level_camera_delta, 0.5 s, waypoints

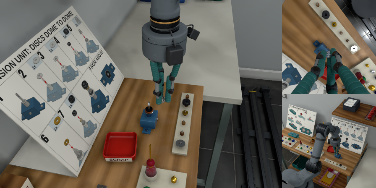R 40 425 502, -1 100 0, 97 1 -23, 14. Camera 529, -3 63 77, 100 4 0

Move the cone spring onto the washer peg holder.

R560550489500500499495
